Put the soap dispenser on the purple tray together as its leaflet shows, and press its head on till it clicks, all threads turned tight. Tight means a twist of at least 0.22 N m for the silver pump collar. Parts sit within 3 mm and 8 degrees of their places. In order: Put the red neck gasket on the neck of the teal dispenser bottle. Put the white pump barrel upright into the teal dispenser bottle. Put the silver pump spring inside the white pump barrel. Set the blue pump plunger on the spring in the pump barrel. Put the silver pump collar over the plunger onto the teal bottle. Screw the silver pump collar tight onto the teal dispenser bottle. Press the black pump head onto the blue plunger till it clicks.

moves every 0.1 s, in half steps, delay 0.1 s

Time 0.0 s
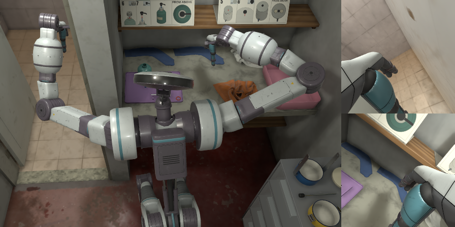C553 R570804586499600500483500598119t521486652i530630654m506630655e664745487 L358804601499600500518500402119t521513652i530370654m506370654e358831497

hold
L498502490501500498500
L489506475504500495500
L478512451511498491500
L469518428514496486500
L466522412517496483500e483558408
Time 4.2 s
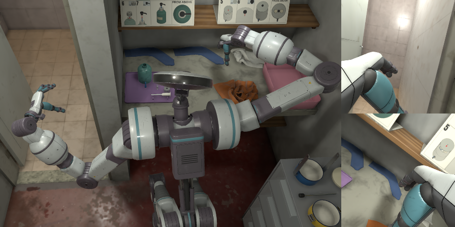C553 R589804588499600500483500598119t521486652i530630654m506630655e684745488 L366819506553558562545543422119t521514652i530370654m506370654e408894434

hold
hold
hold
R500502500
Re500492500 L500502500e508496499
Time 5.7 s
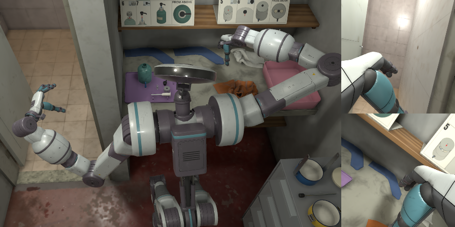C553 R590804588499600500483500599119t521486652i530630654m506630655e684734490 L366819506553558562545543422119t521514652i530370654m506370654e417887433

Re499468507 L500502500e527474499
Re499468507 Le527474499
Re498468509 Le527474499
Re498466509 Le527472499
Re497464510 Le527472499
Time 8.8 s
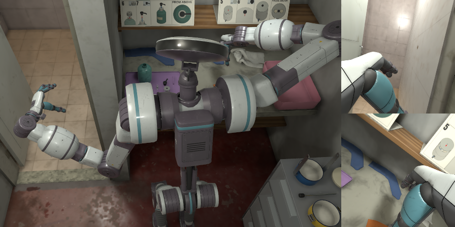C553 R590804588499600500483500599085t521486652i522629653m509555595e680701500 L366819506553558562545542421119t521514652i530370654m506370654e441858434

hold
Le499500489
Le495498459
Le490496431
Le486492420
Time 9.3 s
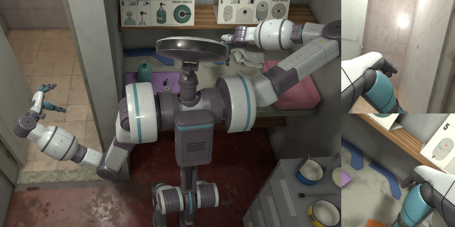C553 R590804588499600500483500599085t521486652i522629653m508555593e680700500 L366819506553559562545542421119t521514652i530370654m506370654e441858430

Le486490420
Le484486422
L498500499e483482423
R500500500 Le482478425
Le482476425
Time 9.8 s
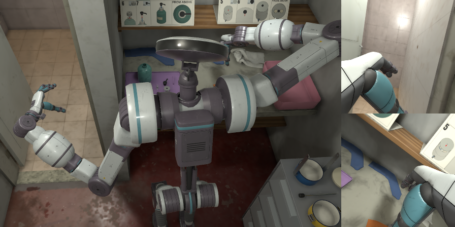C553 R590804588499600500483500599085t521486652i522629653m508555593e680700500 L366819506553559561545542421119t521514652i530370654m506370654e435854409

Le481472427
Le479470428
Le477466431
L500502497500498500500e477464434
Le476460435
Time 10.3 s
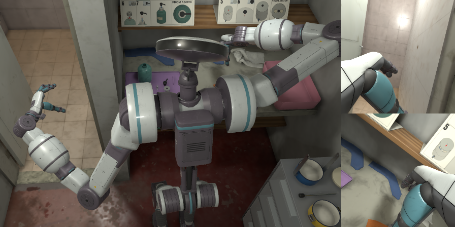C553 R590804588499600500483500599085t521486652i522629653m508555593e680700500 L366819506553559561545542421119t521514652i530370654m506370654e429846389

Le475456440
L500500500e472454443
Le471452447
Le471450450
L498500499e472448453
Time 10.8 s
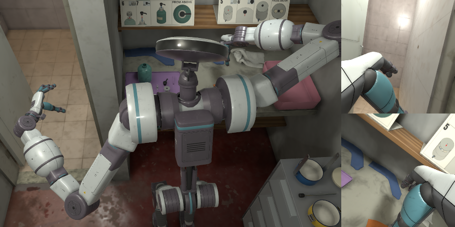C553 R590804588499600500483500599085t521486652i522629653m508555593e680701500 L367819506553559562545542421119t521514652i530370654m506370654e421834373

Le472448456
L498500499e471446460
R500500500499500502500t500502501i499491502 L503500497498498499500t500498501i500502501m500502500e475448464
R503500497496502507500t500505501i499487502 L511506491494498495500t500496501i500505501m500505500e490460465
R506502492494504513500t500508501i500486501 L524514481489496488500m500505500e502464460
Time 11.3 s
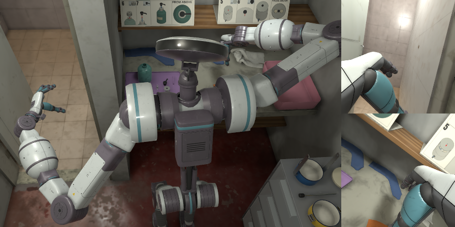C553 R590804588498600499483500599082t521487652i521624654m508555593e680700500 L367819505553559561546541421119t522512652i530372654m506371654e413819361

R508502491492504519500t500511501i500488500 L544524466480492481500t500495501i500505500m500505500
R509500489492504522500t500512501i500490500 L560532453471490476500t500494501i500502500m500501500
R510502485491504524500i500495500 L566538446468490473500t500484503i500508502m500504501
R508506481489506525500t500505498i500496500 L569542443466488469500t500498500i500502500m500501500
R505508478488506527500t500506499 L571544442464488468500t500493501i500506501m500504500
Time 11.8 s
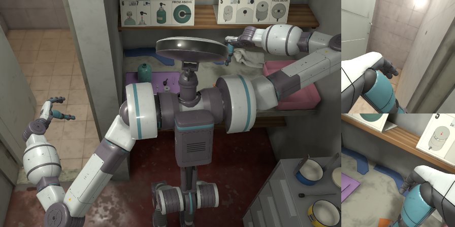C553 R591805584479597492487505599058t522502654i521607654m508555593e687709492 L381828494561560552558511419100t522500655i530381656m506377655e415803345

R503512474487504528500t500503499 L573542444464490468500t500507498i500496499m500500499
R500516472488502529500t500505500e534588453 L576542446464492468500e495412459
R493520468491498526500i500497500e526574459 L581542450466492466500m500499500e496430471
R481524466493494520500t500504500i500499500e511536478 L588540456469494466500e505452481
R474530465496492515500e504520493 L594536462470498467500t500501500e502464488
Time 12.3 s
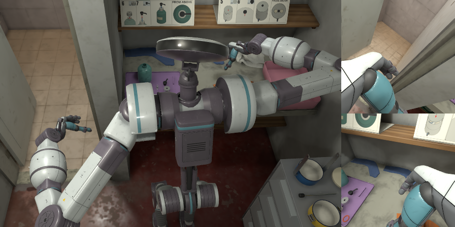C553 R589809576455588484486511598050t522509653i521604654m508555593e696730480 L403839478574554539562466429107t521505653i530378655m506378654e416781332

R470532467499490507500i500501500e502518501 L594530472475502471500e491470495
R466532469502486501500e497494516 L591524482481506473500e483480502
R465534471505484497500e481452539 L591520490486508476500e478490508
R459536471507484495500e468430557 L592514499490510478500
R455538473506484492500e467450561 L594512506493514481500
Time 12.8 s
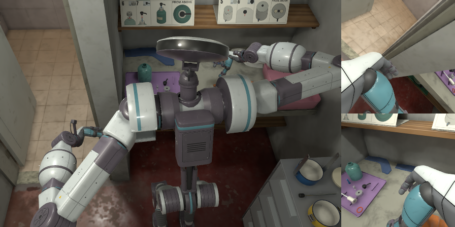C553 R581818567455587480474509596048t522511653i521605654m508555593e695728483 L430846471587540528548439437108t521506653i530378655m506378654e415774331

R452530476512482489500e467462561 L602504518498518480500
R452536470513480487500e463472566 L609500526503520481500
R450538469512478486500e469496562 L607496532507520482500
R451536472513478485500e473518558 L603490539510520485500
R451540472514480486500e473526558 L605488546514522486500
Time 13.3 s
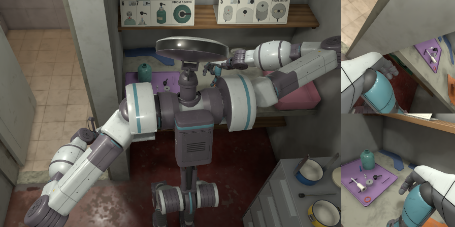C553 R566829559472594482455503589048t522511653i521605654m508555593e685720504 L461845477597522511523433430108t521506653i530378655m506378654e404783342

R451538472514482486500e468528560 L603484552516522487500
R451536472512486486500e462522565 L599484556516518487500
R449536473510490485500e456522568 L594486562516514487500e467576587
R447532476509494486500e447524573 L586488569516506490500e482580587
R446530481507500488500e438522578 L577490577515498492500e509592573
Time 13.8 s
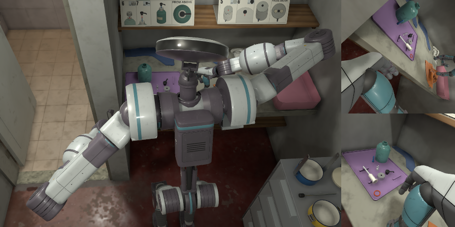C553 R555838552486598489445502584048t522511653i521605654m508555593e676724518 L486841490599510498504441420108t521506653i530378655m506378654e396798360

R444528482507504488500 L559494588512484492500e542602553
R443528484506508490500 L541496597508472494500e573606535
R449528486503510490500 L517502595504460498500e604604509
R456526490503510490500 L497504591500452503500e615592497
R468526492502510491500 L481508583496448505500e613578495
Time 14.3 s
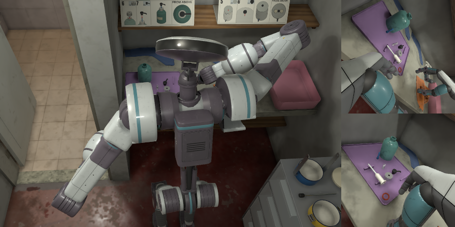C553 R540846549497600494451504587048t522511653i521605654m508555593e656730540 L498841514598504521520446418108t521506653i530378655m506378654e409825373

R474526494502510494500 L470508577495448506500e621572499
R483530496 L464510571493448505500e635570501
R487528497501504498500 L461510566493448505500e644568511
R491528498501504498500 L460510563492448506500e647564524
R494528498501502498500 L459510565491448505500e641558540
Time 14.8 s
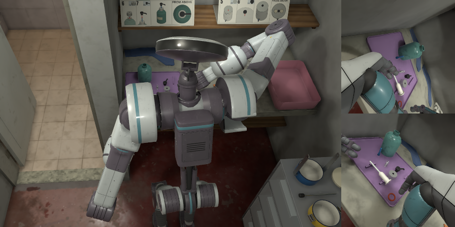C553 R535854547501600495457505590048t522511653i521605654m508555593e642737550 L488844535578510562556443439108t521506653i530378655m506378654e440843373

R497524500501502498500 L460508563491450505500e627550554
R498524499 L463510560491454505500e608544561
R498520499 L470508548493462505500e573532556
R499514502 L480504533496474502500e536520541
R500508500 L489502517499486502500e515510523
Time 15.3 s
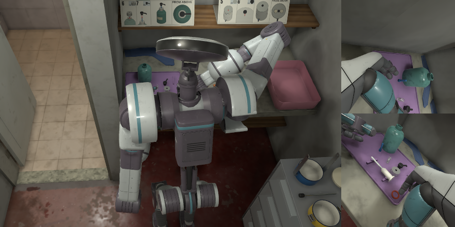C553 R534860547502600495459505591048t522511653i521605654m508555593e639743553 L478846551548518586576442470108t521506653i530378655m506378654e468855385

R498504499
L499500502
hold
hold
hold
R497508500
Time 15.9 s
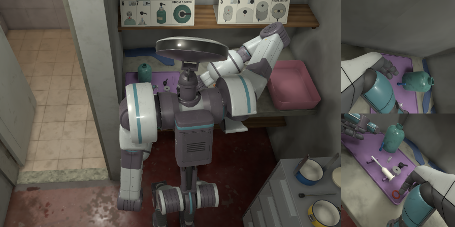C553 R534861547502600495458505591048t522511653i521605654m508555593e638744553 L477847552544518588577442473108t521506653i530378655m506378654e470857388

R494518501
R494520501
R496518502
R499512502
R500508500
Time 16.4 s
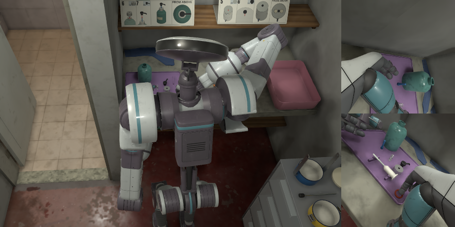C553 R533865548502600495458505591048t522511653i521605654m508555593e636747554 L477847552544518588577442473108t521506653i530378655m506378654e470857388

R499504502
R496502505
R493500512
R492500519
R489500525
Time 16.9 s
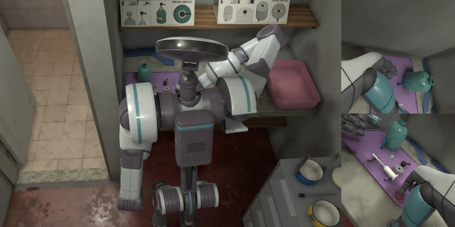C553 R532866549502600495458505591048t522511653i521605654m508555593e635747554 L477847552544518588577442473108t521506653i530378655m506378654e470857388

R487500528
R487500528
R487498528
R488498524
R492500519
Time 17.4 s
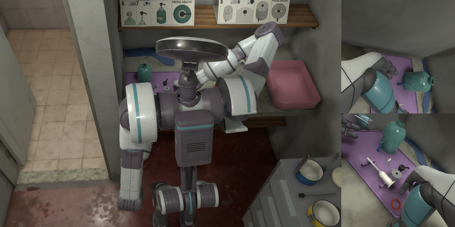C553 R528865557502600495458505591048t522511653i521605654m508555593e633745556 L477847552544518588577442473108t521506653i530378655m506378654e470857388

R495500512
R498498506
R500496500
R503492497
R503484497
